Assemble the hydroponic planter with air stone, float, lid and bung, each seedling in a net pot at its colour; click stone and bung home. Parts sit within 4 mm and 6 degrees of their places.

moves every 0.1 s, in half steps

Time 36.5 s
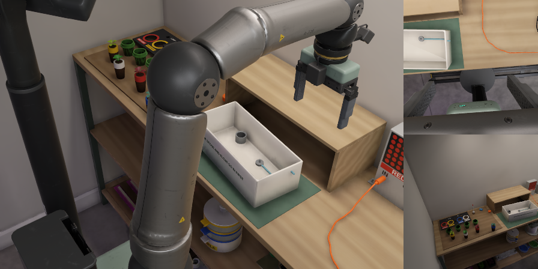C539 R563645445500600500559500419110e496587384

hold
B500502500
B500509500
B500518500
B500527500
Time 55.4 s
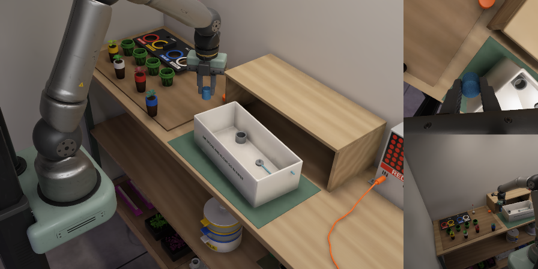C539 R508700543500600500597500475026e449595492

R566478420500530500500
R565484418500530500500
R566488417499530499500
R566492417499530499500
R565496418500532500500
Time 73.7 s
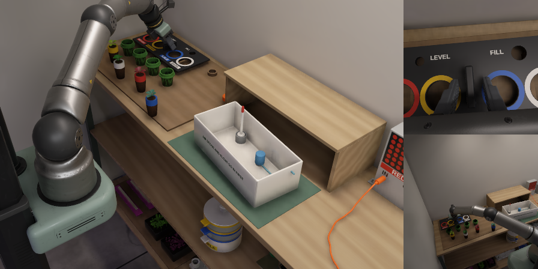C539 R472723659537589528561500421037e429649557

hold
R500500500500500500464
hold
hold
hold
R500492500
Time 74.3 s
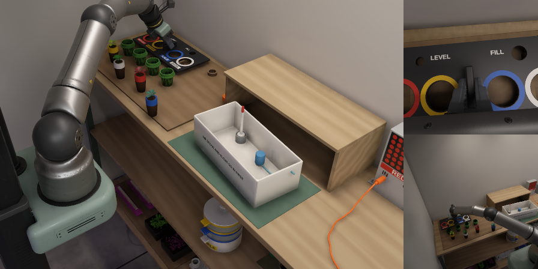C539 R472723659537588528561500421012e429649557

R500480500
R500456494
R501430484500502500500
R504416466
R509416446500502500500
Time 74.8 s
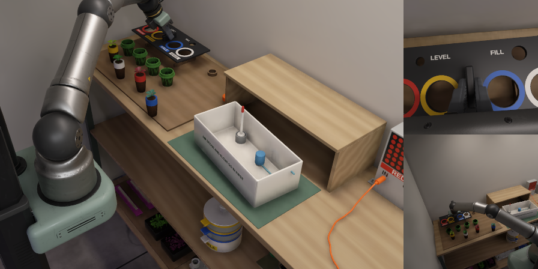C539 R472710655537589528560500420012e428639553

R513424427
R514436417500502500500
R518448410
R522458406499502499500
R523464402499504499500
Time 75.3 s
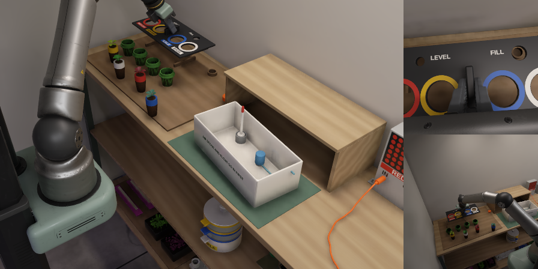C539 R477693632538588528559500419012e426613534

R523468402
R526472401499502501500
R529476401499502501500
R529480401
R530482400500502500500
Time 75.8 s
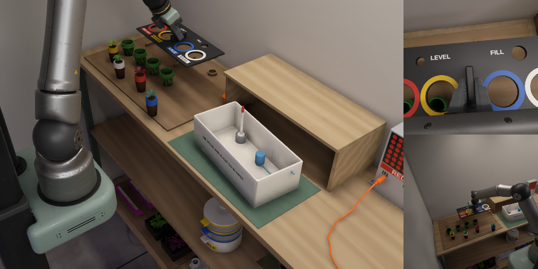C539 R484686604538589527557500418012e426598514

R532484401500504500500
R535486401
R535488401
R536490402500502500500
R538492401
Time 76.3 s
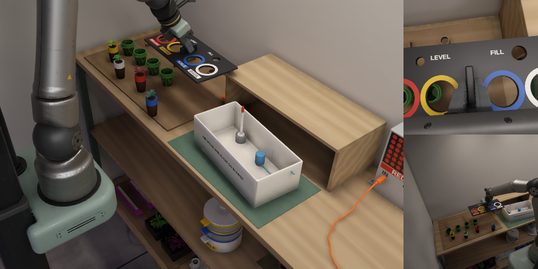C539 R494683577539588527556501417012e426590494

R539494402497504500500
R542494402
R540496404500502500500
R542498402500502500500
R545500405
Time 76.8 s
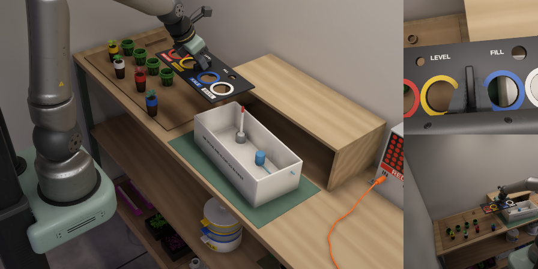C539 R504682552539589525554500416012e425587480

R546502406500502500500
R548502405500504500500
R549504406
R550506408499502499500
R552508409499504499500
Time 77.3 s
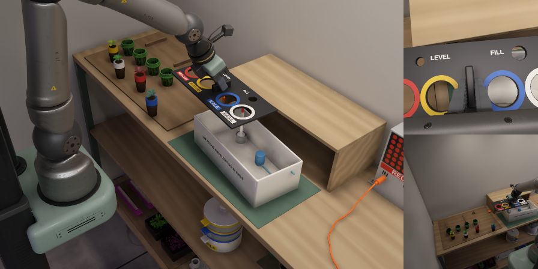C539 R517683526539589525553500415012e425586474

R552510409
R552516415500502500500
R550522423
R540522442
R524522465
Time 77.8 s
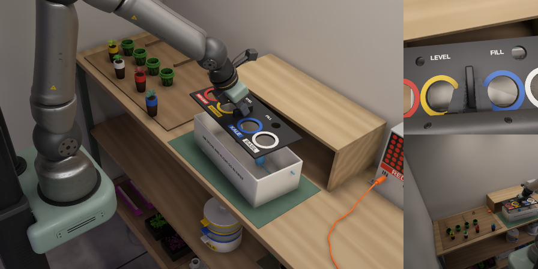C539 R531688503540589524551500414012e433588476

R511516485
R504506496500502500500
hold
hold
R497512500
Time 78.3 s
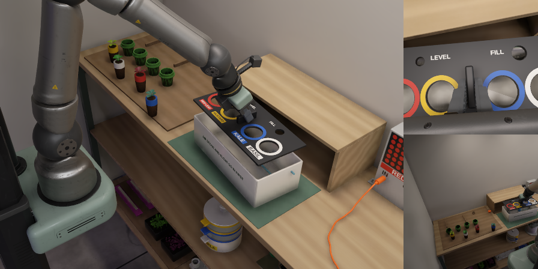C539 R533690500540589523550500413012e435588477

R499526499
R500540500499498501500
R500544500
R500538500
R499524499
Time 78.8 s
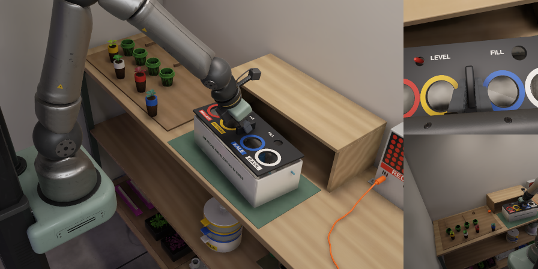C539 R533701500539589523551500414012e441590480

R500516500
R500514500
hold
hold
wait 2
R499502501
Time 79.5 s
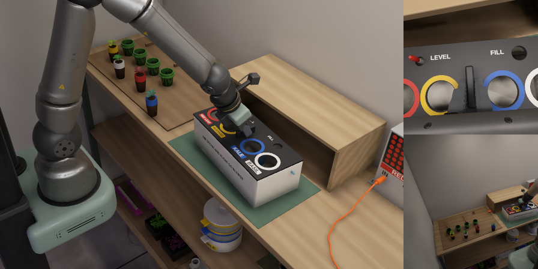C539 R533703499540589523551500414012e443590480

hold
R500502500499500501519
hold
hold
hold
R500498500
